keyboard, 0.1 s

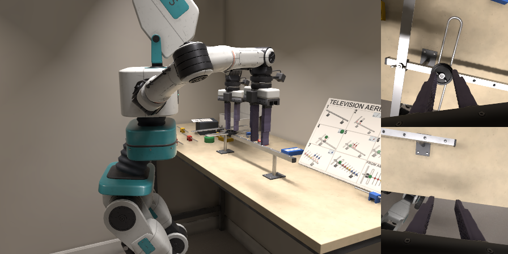R 218 271 1066, 0 100 0, 41 0 -91, 46. L 181 323 1493, 0 100 0, 72 0 -70, 34. Base. Camera 452, 0 21 98, 100 1 0

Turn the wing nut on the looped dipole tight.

L> d9 w1 q1
